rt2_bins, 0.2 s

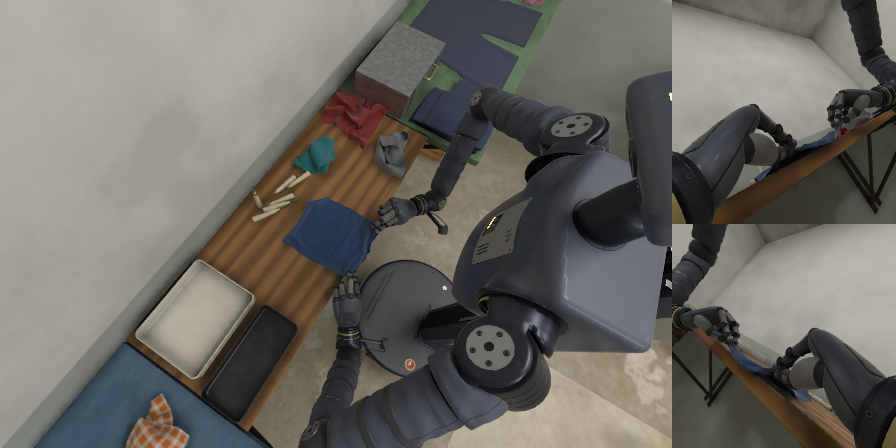R 331 -33 33, 51 73 -45, 26 37 89, 0, tips 16 41 125, 24 49 125, 8 50 126, -10 43 56, -22 41 51. L 326 137 27, 55 -79 -29, -16 24 -96, 0, tips 14 -40 125, 26 -46 124, 9 -50 127, -10 -43 56, -22 -42 51. Base. Camera 311 347 876, 14 -35 -92, -85 -52 7

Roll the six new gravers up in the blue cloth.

0 120 127 136 143 116 128 255 128 129 128 128 128 128 128 128 128 128 128 128 128 128 128 125 130 140 136 132 129 255 128 128 128 128 128 128 128 128 128 128 128 128 128 128 128 128 128 128
